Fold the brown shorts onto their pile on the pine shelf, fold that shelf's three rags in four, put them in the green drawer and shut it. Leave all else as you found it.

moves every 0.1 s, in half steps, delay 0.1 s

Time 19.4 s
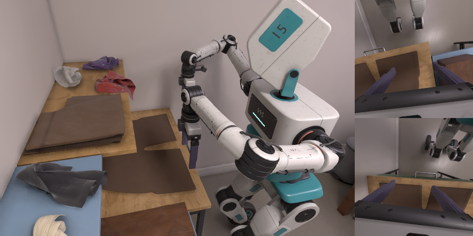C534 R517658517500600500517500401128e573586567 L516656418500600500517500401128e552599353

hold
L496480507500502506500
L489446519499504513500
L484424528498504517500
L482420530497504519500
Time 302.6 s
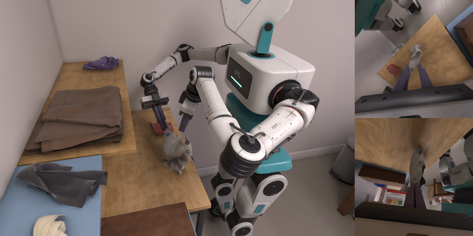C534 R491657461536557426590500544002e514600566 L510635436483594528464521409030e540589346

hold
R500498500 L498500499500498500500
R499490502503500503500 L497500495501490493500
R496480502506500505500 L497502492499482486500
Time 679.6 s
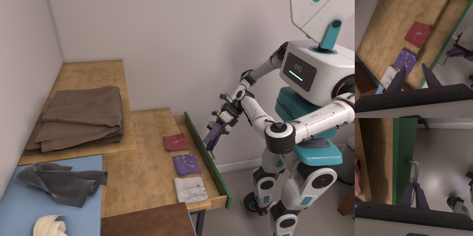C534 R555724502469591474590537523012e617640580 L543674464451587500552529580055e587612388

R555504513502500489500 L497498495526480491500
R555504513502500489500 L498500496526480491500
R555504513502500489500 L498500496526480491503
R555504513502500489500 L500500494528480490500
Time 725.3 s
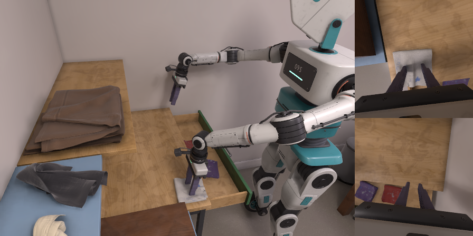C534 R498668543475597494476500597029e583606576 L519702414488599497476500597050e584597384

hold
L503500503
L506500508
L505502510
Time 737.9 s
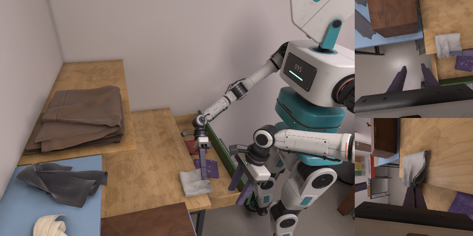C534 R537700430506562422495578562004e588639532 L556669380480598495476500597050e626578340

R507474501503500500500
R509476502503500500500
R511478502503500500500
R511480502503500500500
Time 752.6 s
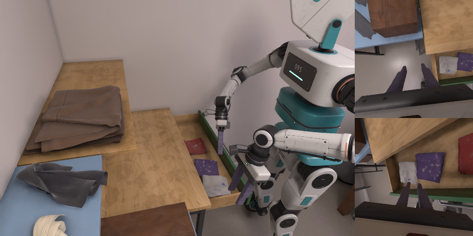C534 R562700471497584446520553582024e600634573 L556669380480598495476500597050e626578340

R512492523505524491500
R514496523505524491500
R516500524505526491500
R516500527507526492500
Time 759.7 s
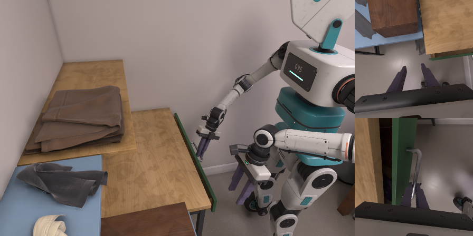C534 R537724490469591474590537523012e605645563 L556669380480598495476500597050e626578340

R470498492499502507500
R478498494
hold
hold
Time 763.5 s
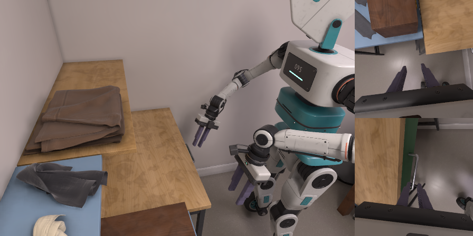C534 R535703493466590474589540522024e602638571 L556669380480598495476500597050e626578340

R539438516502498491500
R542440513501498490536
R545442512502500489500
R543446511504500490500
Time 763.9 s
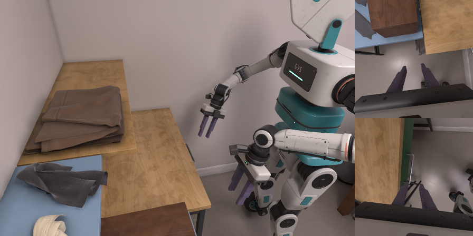C534 R544690496472593475591534523059e602633577 L556669380480598495476500597050e626578340

R527468505502500494500
R510490501
hold
hold
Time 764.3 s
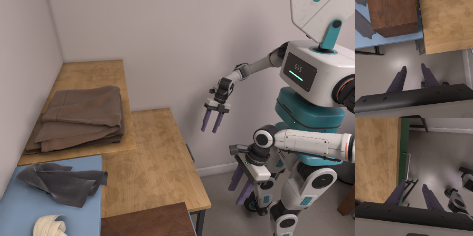C534 R548685497474594476592531523060e602632578 L556669380480598495476500597050e626578340

hold
hold
hold
hold
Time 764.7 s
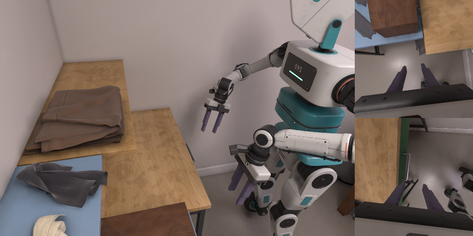C534 R548685497475594476592531523060e602632578 L556669380480598495476500597050e626578340

hold
hold
hold
hold
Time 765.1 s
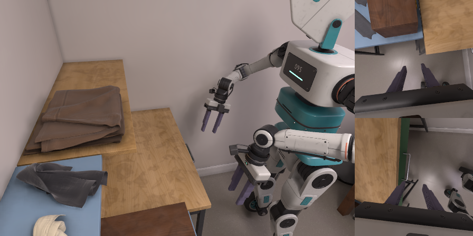C534 R548685497475594476592531523060e602632578 L556669380480598495476500597050e626578340

done
